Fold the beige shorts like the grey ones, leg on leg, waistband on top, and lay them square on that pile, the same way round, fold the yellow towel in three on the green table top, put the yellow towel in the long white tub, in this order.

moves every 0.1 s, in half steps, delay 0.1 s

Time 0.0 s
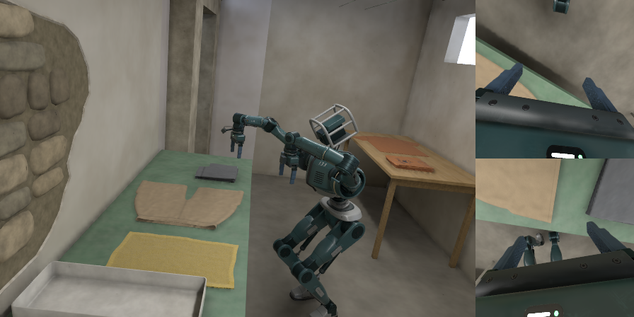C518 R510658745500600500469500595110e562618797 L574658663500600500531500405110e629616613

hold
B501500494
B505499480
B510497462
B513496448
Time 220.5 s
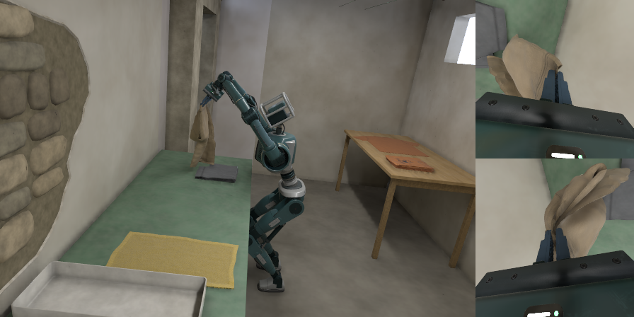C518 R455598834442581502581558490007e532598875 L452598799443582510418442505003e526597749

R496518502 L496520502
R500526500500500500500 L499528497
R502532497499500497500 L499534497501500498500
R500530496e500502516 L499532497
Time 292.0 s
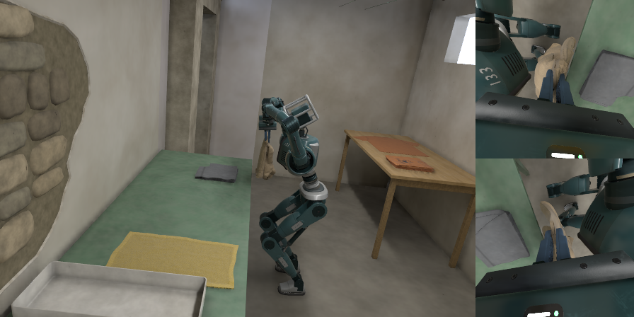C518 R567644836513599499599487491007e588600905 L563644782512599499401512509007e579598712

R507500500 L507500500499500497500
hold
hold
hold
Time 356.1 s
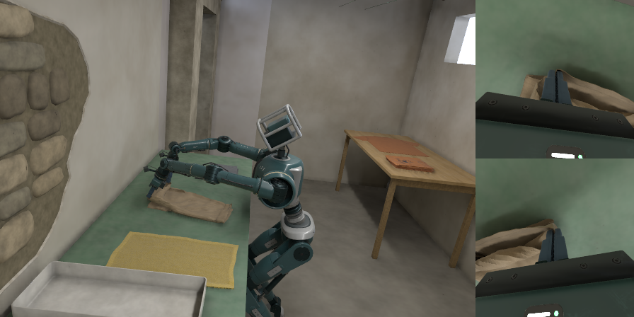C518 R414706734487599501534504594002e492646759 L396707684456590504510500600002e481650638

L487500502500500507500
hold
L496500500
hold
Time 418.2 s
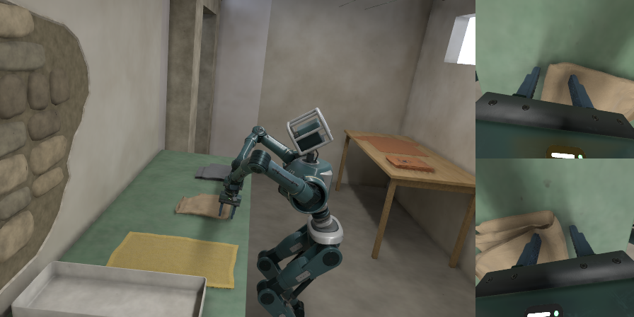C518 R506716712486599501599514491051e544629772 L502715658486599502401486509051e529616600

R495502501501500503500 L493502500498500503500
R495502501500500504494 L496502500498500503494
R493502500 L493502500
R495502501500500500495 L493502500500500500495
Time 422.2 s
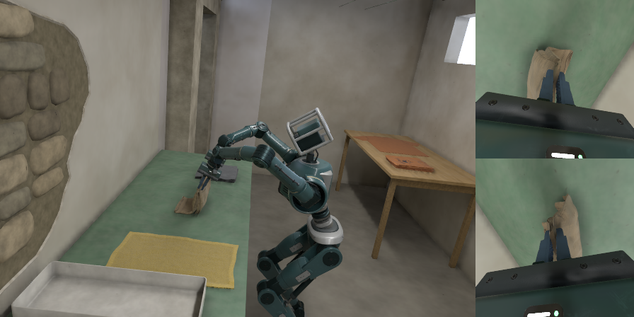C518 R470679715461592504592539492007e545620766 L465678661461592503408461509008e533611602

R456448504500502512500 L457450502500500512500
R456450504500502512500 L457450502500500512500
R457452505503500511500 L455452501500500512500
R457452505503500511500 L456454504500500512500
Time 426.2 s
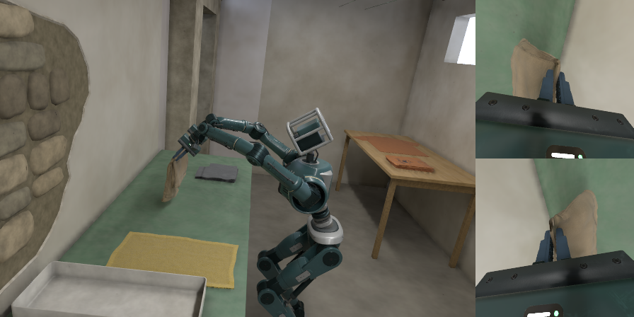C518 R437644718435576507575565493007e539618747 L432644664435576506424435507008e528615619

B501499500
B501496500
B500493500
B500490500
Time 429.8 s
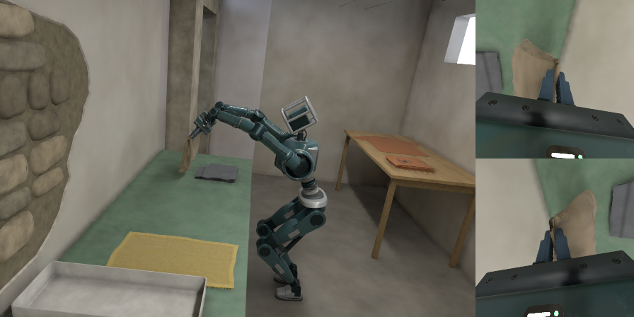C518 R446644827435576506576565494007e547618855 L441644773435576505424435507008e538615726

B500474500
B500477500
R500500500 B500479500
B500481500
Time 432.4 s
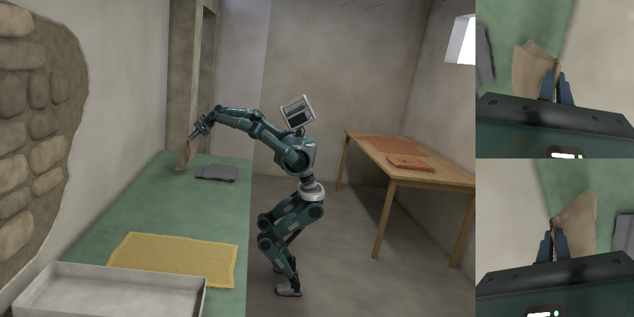C518 R444652846432573506573568494007e547621877 L439652792432573506427432506008e538617746

R533518499 L533518496e510488464
R536516498 L534514497e508492463
R536514498 L534516497e511488469
R536516498 L534516497e516484477
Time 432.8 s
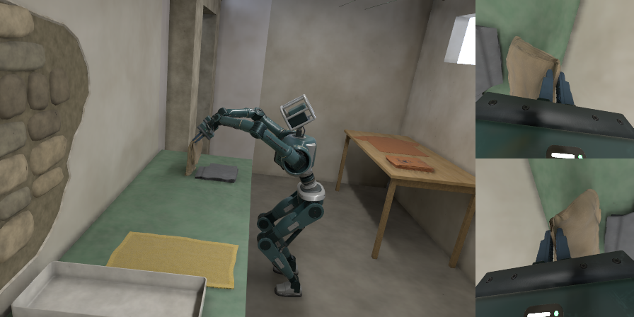C518 R451656846432573506573568494007e551619884 L446656792432573506427432506008e540615739

R534518497 L535518496
R533520499 L535520496
R533520499 L533520496
R533520499 L532520498
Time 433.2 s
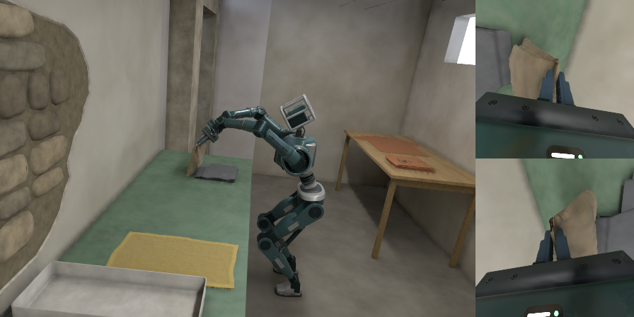C518 R458660845432573506573568494007e554617889 L453660791432573506427432506008e543611734

R533522499 L533520496e504502474
R532522498 L533522496e502506473
R533522496 L533524496
R533520499e514490511 L533522496e505500480
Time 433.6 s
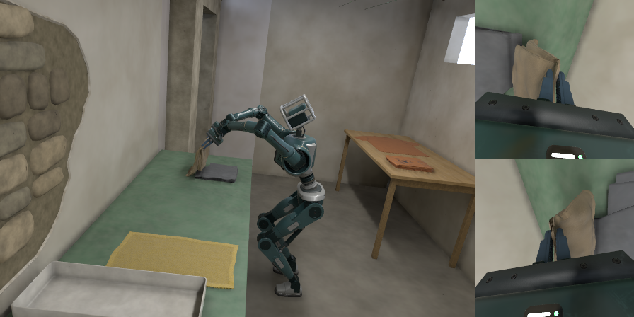C518 R465665844432573506573568494007e557616892 L460665790432573506427432506008e544611729

R533520499 L534522497e501510475
R532522498 L533522496e500510477
R532524498 L532524498e499510478
R532522498 L532522498e496516479
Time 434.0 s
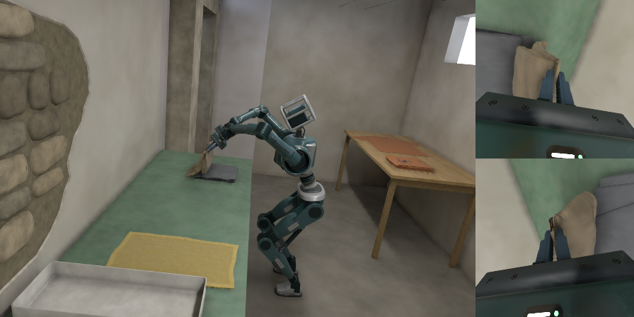C518 R472670844432573506573568494007e559615895 L467669790432573506427432506008e545612725

R532524498 L530524497e494522475
R531524500 L530526497e491526476
R531524500501500503500 L531526500e484542469
R529526499 L531528500499502502500e473570463
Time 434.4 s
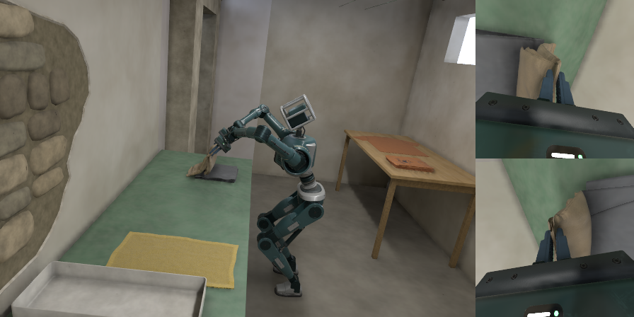C518 R479675843432573506573568494007e561615897 L474674789432573506427432506008e543616720

R530526497 L528528496e472586462
R530526497 L528526496e475586471
R529526499 L530526497e480582479
R528526500 L529526499e484576484
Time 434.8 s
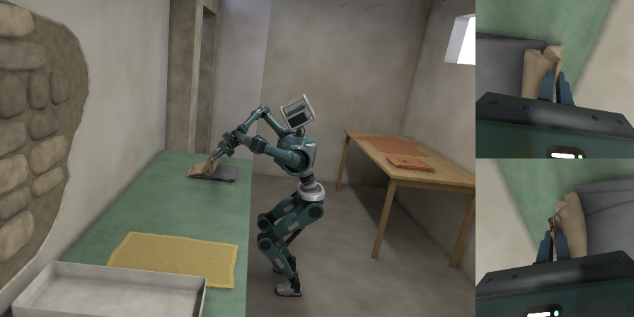C518 R485680843431572506572569494007e562615899 L480680789432573507428431507008e538633713

R529526499 L527526498501498503500e488570488
R529526499501502503500 L527526498e492564490
R529526499 L527526498e494562494
R527524498 L528524496e498558492
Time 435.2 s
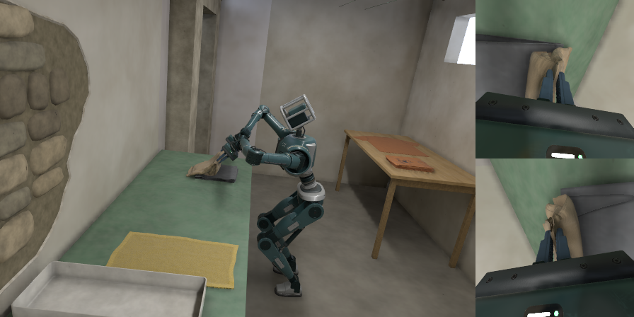C518 R491686842431572506572569494007e562616900 L486686788431572506428431506008e535648710

R529526499 L528526496499500502500e498556496
R529526499e498504503 L529526499e501554498
R528526500499500502500e495508501 L529526499e503552499
R527524498e495510501 L527526498e504550500
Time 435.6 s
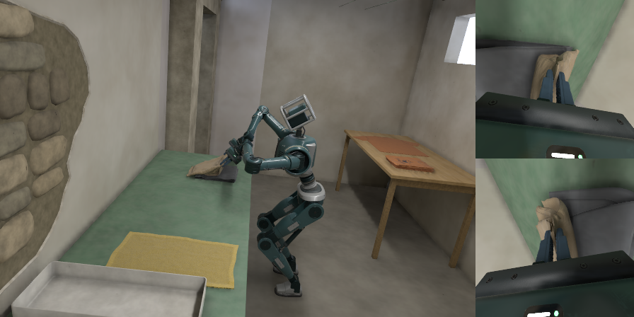C518 R497692842431572507571570494007e561618900 L492691787430572506429430506008e535660709

R527524498 L527524498499500502500e504544500
R526524499502500501500 L527524498e506546501
R524520498 L524522498e506538501
R524520498 L524522498e506534501
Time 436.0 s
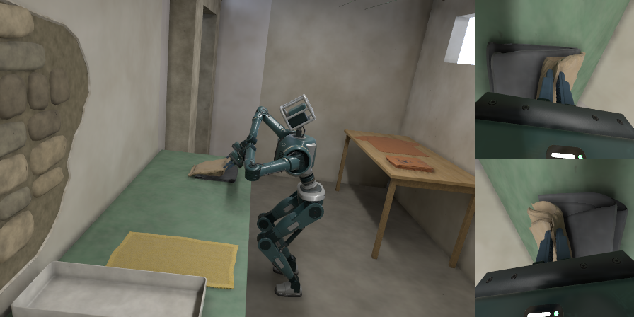C518 R503697841430571506571570494007e560620900 L498696787430571506429430506008e536670709

R523520500 L522518499e506530501
R522518499 L523516497e508532502
R522516499 L523516497e508530502
R520514498 L522516499e507528500
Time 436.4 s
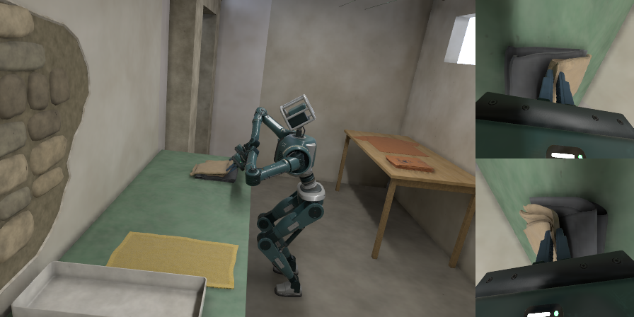C518 R508701841430571507571570494007e558621899 L503700787430571506429430506008e537678710

R514510499 L514510499
hold
hold
hold
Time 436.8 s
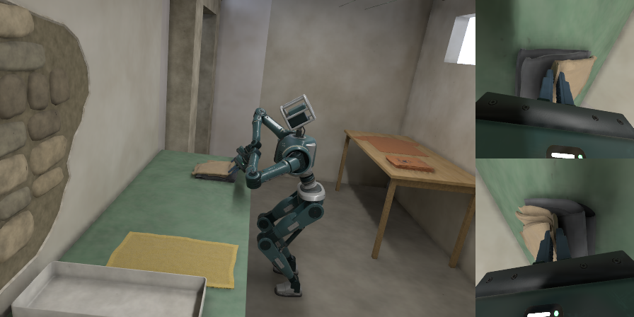C518 R511703840430571507571570494007e557622899 L506703786430571506429430506008e538681710

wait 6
R513508498 L511508497e507514497
R523516497499500502500 L521516496502500501500e512526496
R523516497 L521516496e512526496
R515512498500500500504 L515512498499500502504e507518497
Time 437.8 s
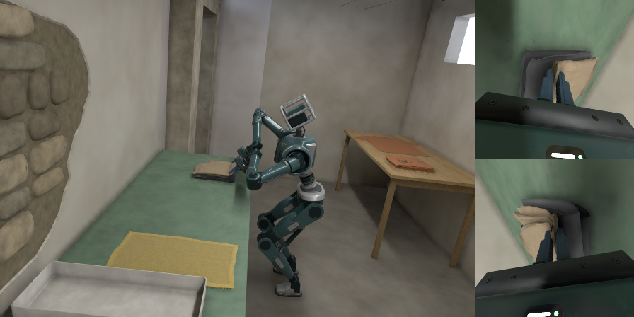C518 R513705840430571506570571494007e556623898 L508704786430571506429429506008e539684710

R508506498 L508506498e502508497
R503502499500500500497 L503502499500500500497e501502498
Le501500498
hold
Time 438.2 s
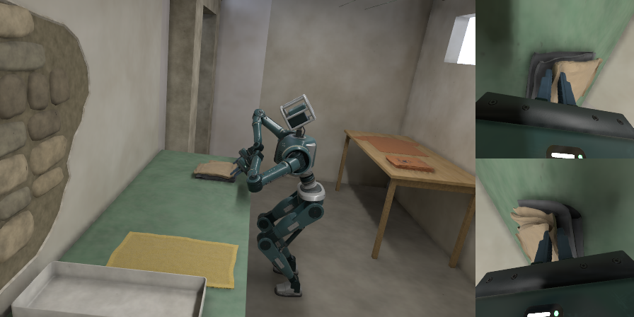C518 R515706840429571506570571494009e555624898 L510706785429570506430429506011e540686710

hold
R500500500500500500505 L500500500500500500505
hold
R497498501500500500509 L498498499500500500507
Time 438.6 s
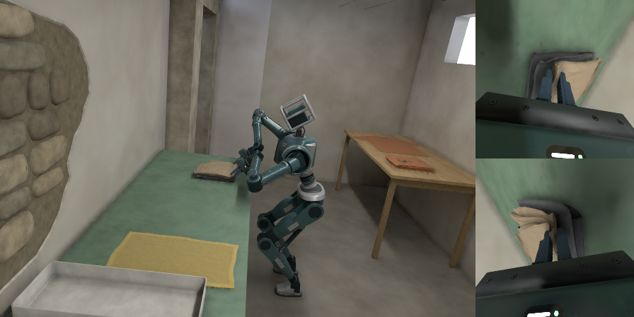C518 R515706840429571506570571494012e555624898 L510706785429570506430429506015e540686710

R496496500 L496496500
R493494500 L495494501
hold
hold
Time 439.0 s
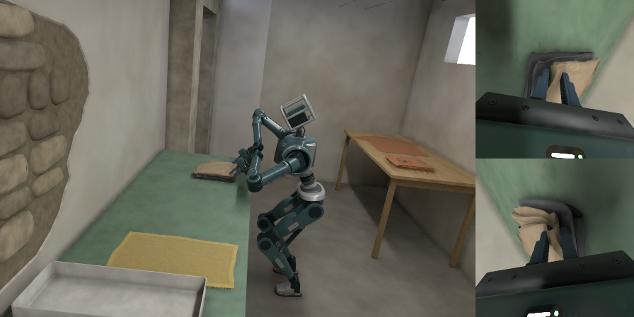C518 R514706840429571506570571494021e555624898 L509705785429570506430429506022e540686710

hold
hold
hold
R502500501
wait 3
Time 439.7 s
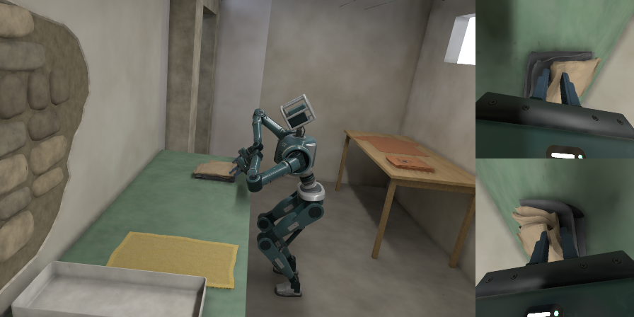C518 R514706840429571506570571494021e556624898 L509705786429570506430429506022e540686710

B496500500
B484500500
L503500499 B471500500
B466500500
B474500500
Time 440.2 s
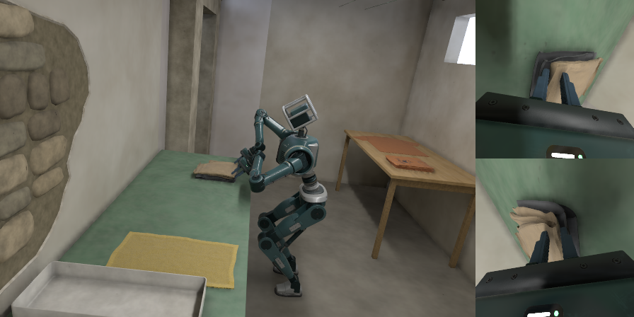C518 R520706839430571506570571494021e562624898 L515705785429571506430429506022e546686709

R498502499
hold
hold
hold
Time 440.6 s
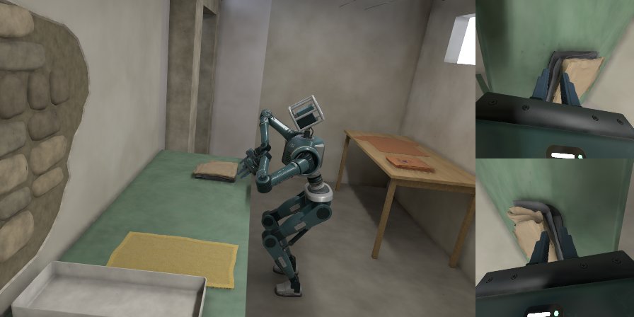C518 R527706839429571506570571494021e568624897 L522705784429570506430429506022e553686709

hold
hold
R497488501 L497488501
R495474501501500498500 L496474500499500497500
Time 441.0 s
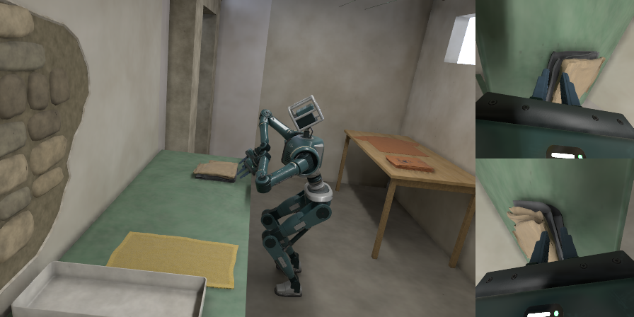C518 R527706839429571506570571494021e568624897 L522705784429570506430429506022e553686709

R491466499499500497500 L493464500
R488462500499500497503 L490462501499500497503
R486460501500500496500 L486460501500500496500
R482458499500500493506 L481458500500500493508
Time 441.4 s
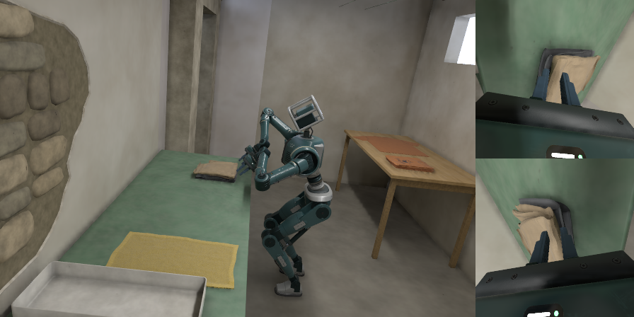C518 R525699839430572506571570493024e572620899 L520699784430572506429430506022e551683710

R476456497501500491500e522474502 L474456496500500493500
R470454496499500490506e520474498 L469454493499500490505
R464454495499500490500 L464452490499500490500
R462454493499500490505 L461454488499500490506
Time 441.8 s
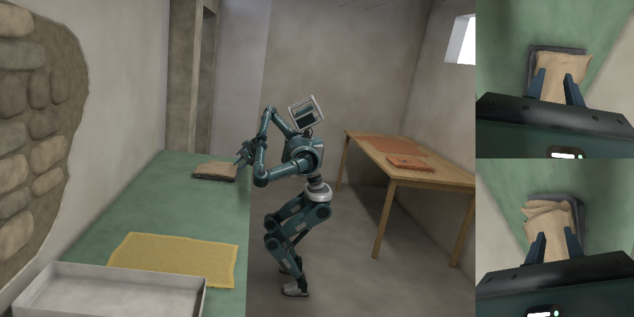C518 R520690838435576506576565493036e576615899 L515689784435576506425435507035e548677711

R460458492498500487500 L461458488500500488500
R460462492499500486504 L461462488499500486504e492466502
R461466495501500479500 L461464488498500480500e490454505
R464468495499500474505 L462468489498500476504e489446510
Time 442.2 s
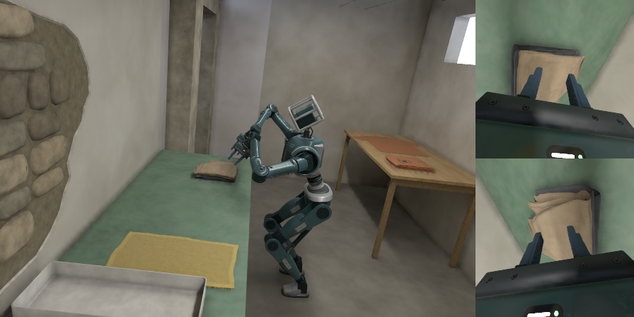C518 R512681837442582505581558493045e576613898 L507680781442581505419442507045e546670712

R464468495498500473500 L464470490498500473500e490442513
R464470495497500475504 L464470490498500473504e489444514
R465474496497500475500e487510483 L464474490498500476500e491446518
R468478495498500476503e473516463 L467476489498500476504e495448520
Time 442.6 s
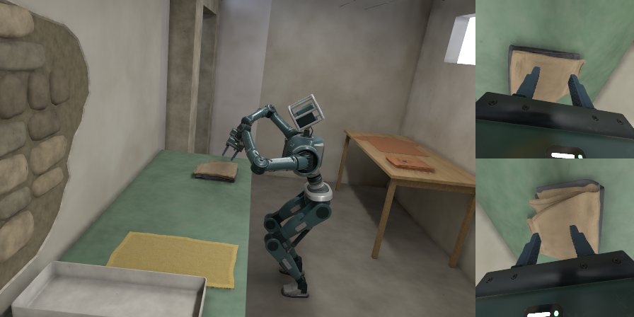C518 R504674836459591504591541492054e572613893 L499673779459591504409459508053e544658715

R468478495500500477500e469514458 L470476491498500476500e496450523
R470482496500500477503e470514456 L470480491499500478503e495454527
R472486497498500480500 L472486492498500480500e497458528
R474488496499500483500 L475488492499500483500e496462530
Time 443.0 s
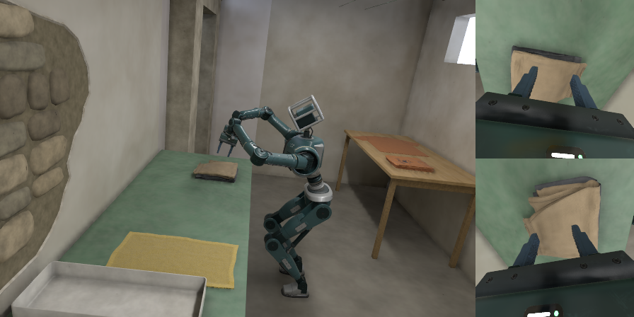C518 R497669835477597503597523491060e565617884 L492668778476597502403476509060e543648720

R478490498499500483500 L478490494499498486500e495468532
R482492499498500487500 L481492493498498487500e496476530
R489498498500500493500 L489496496500500493500e500484516
R496498500501500498503 L496498500499500497503e500494507
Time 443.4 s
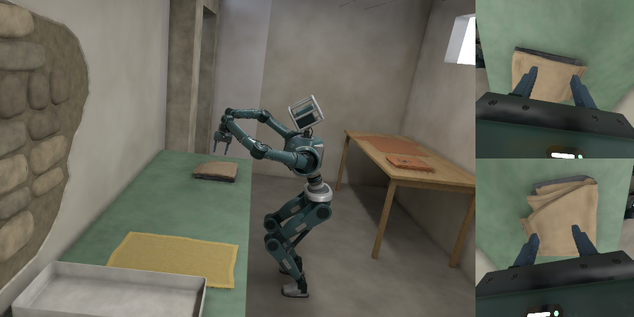C518 R492667835489599501599511491060e560620876 L487666776489599501401489509060e542641727

R500500500 L500500500500500500500
hold
hold
hold
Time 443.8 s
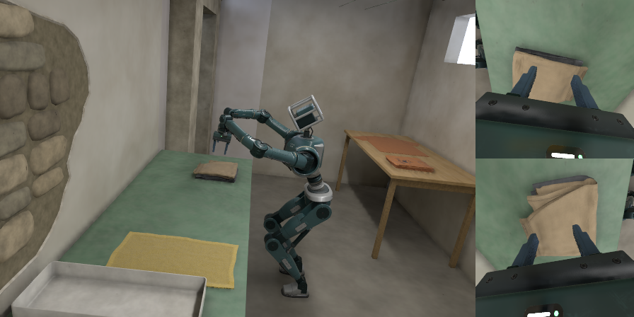C518 R492667835490599501599510491063e560620875 L486666776490599501401490509063e542640728

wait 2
B500502500
B501504500
B501506500
B501507500
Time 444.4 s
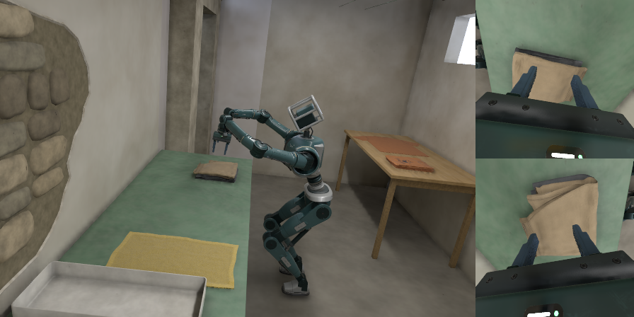C518 R491667834490599501599510491063e560620874 L486666775490599501401490509063e542640727

B500508500
B500509500
B501511500
B502513500
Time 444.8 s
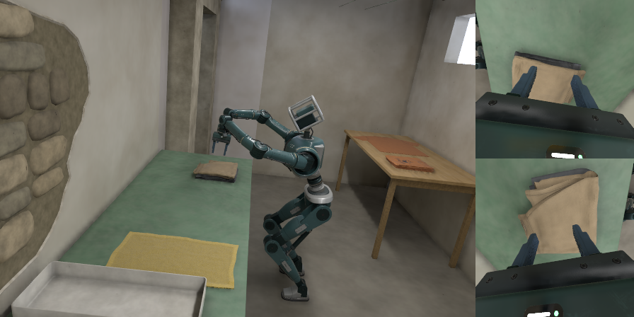C518 R491667830490599501599510491063e559620871 L486666771490599501401490509063e542640723

B502514500
B501515500
B501517500
B501518500
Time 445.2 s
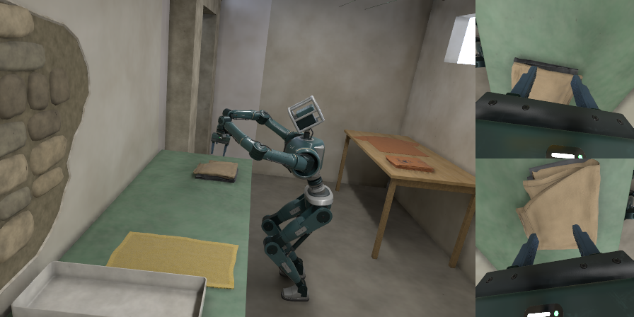C518 R490667824490599501599510491063e558620865 L484666765490599501401490509063e540640718

B502519500
B502521500
B502522500
B502523500
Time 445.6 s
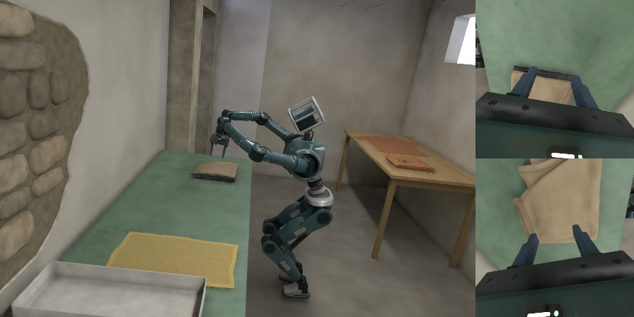C518 R488667815490599501599510491063e557620857 L483666757490599501401490509063e539640709

B502525500
B502526500
B503527500
B503528500
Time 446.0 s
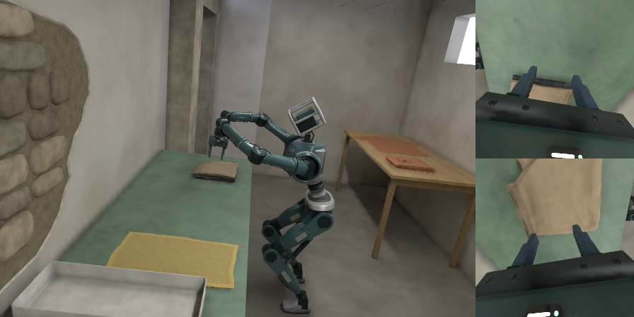C518 R486667805490599501599510491063e555620846 L481666746490599501401490509063e537640699

B503529500
B502530500
B503531500
B503533500
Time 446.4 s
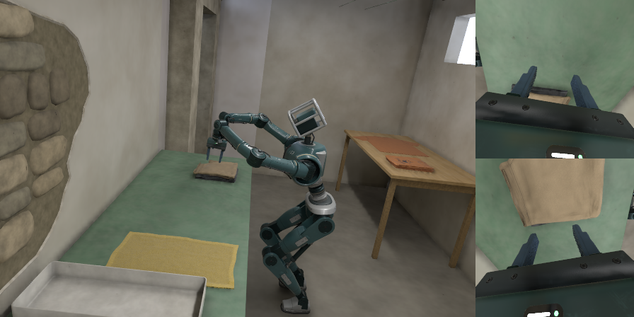C518 R484667792490599501599510491063e553620834 L479666734490599501401490509063e535640687

B503533500
B503534500
B503535500
B503536500
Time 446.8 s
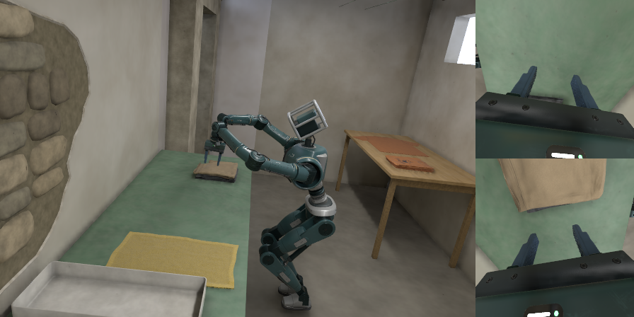C518 R482667778490599501599510491063e550620820 L476666719490599501401490509063e533640673

B503537500
B504537500
B504538499
B503538499
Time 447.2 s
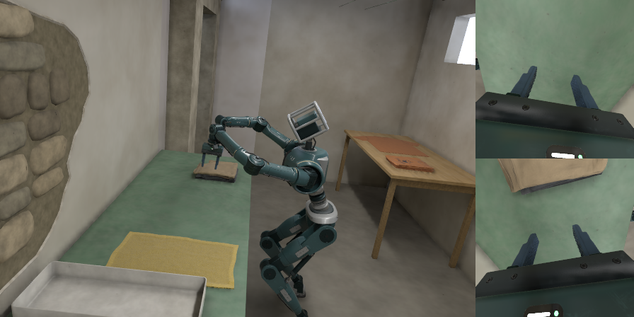C518 R479667762490599501599510491063e548620804 L474666704490599501401490509063e530640657

B503539500
B504540501
B504540500
B504540500
